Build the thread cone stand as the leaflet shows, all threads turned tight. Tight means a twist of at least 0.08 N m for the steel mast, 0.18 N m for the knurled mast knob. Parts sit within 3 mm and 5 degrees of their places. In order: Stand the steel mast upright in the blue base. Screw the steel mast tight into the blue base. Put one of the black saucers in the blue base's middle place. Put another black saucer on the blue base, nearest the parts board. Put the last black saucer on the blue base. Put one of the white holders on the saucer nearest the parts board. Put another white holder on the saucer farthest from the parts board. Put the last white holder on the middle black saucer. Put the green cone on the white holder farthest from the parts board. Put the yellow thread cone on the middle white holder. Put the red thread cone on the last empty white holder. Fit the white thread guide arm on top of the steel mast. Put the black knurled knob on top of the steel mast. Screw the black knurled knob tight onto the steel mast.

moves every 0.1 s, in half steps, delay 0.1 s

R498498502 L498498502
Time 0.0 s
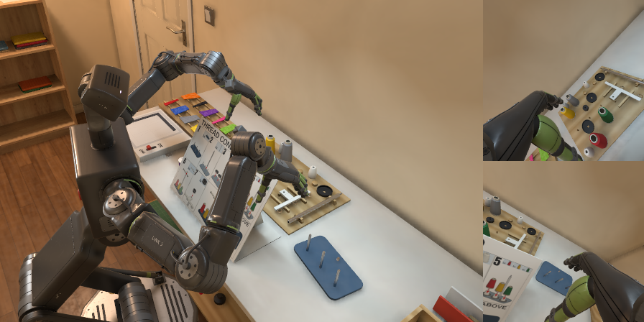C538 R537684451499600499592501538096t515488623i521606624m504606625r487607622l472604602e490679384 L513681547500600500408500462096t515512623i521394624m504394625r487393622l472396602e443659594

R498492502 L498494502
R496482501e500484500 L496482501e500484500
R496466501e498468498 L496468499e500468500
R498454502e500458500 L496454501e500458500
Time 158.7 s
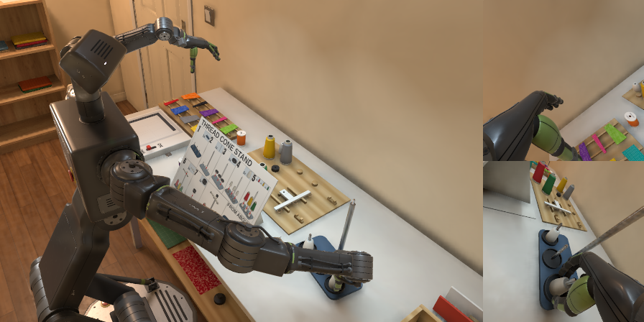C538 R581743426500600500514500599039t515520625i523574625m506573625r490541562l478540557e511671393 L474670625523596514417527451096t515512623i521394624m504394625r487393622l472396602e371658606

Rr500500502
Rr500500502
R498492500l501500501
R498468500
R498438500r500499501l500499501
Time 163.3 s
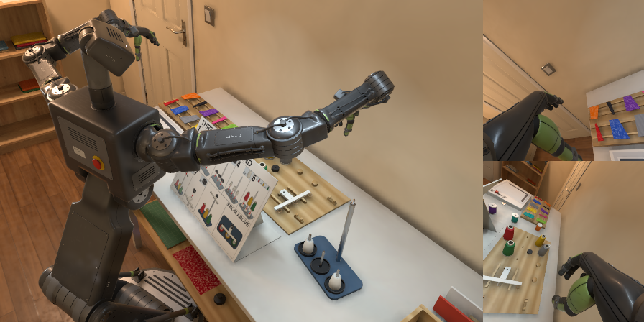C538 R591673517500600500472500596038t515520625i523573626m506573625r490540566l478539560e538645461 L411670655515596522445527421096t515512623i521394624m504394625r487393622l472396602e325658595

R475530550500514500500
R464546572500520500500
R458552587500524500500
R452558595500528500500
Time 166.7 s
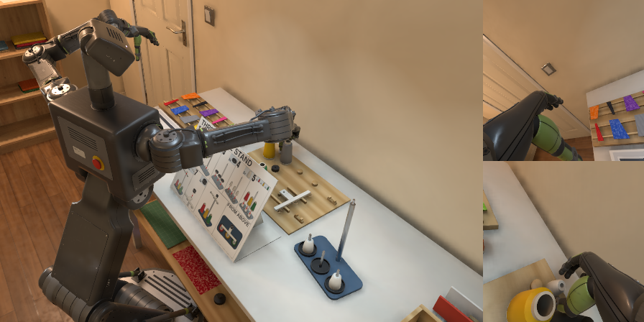C538 R556742589500600499542501591042t515518625i523575626m506575625r490540566l478539560e535661498 L411670655515596522445527421096t515512623i521394624m504394625r487393622l472396602e325658595

R499514497
R499504497
R499498497
Rt500506500i500494500m500496500
hold
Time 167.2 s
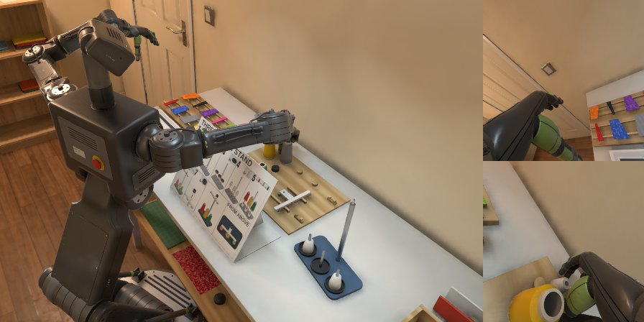C538 R556745589500600500542501591042t515518625i523575626m506575625r490540566l478539560e535663499 L411670655515596522445527421096t515512623i521394624m504394625r487393622l472396602e325658595

Rt500506500i500494500m500496500
Rt500505500i500494500m500496500
Rt500505500i500494500m500496500
Rt500500499i500499500m500496501
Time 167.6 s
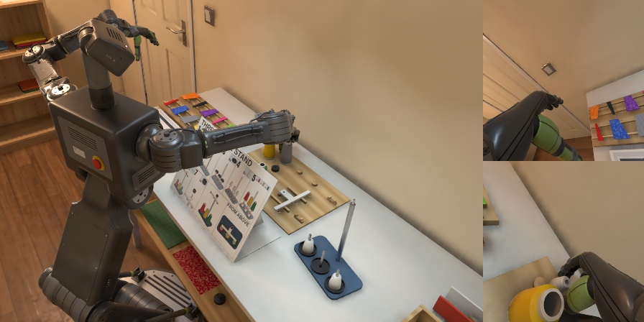C538 R556745589500600500542501591030t515525625i523569626m506571625r490540566l478539560e535663499 L411670655515596522445527421096t515512623i521394624m504394625r487393622l472396602e325658595

Rm500496500
Rm500495500
Rt500499500m500494499
Rt500501500i500497499m500500499
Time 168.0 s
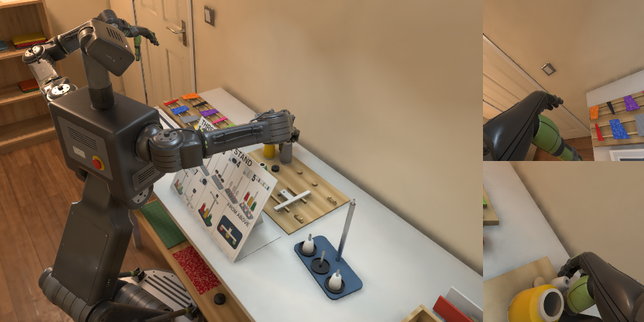C538 R556745589500600500542501591027t515524624i524567626m506566625r490540566l479539560e535663499 L411670655515596522445527421096t515512623i521394624m504394625r487393622l472396602e325658595

Rt501507499i500495499m500499499r500500499l500500499
Rt501509499i500495499r500500497l501500497
Rt501507499i500497499m500498499
Rt501507499i499495499m500497499r500500497l501501497
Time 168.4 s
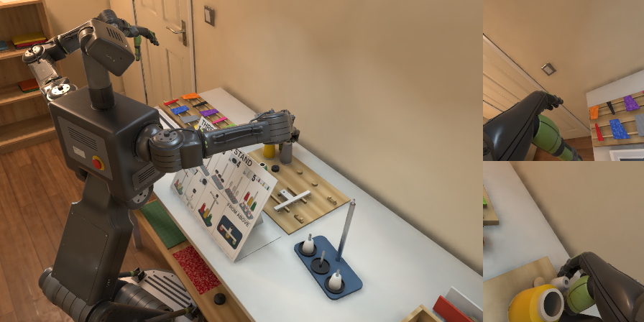C538 R556745589500600500542501591025t515525624i524566626m506564625r490540565l479539559e535663499 L411670655515596522445527421096t515512623i521394624m504394625r487393622l472396602e325658595

Rt501508498r500500497l501500497
Rt501509498i499494498m500496499r500500497l500500498
Rm500497499r500500497l500500498
R499492497t501510498i499493498m500496499r500500497l500501498
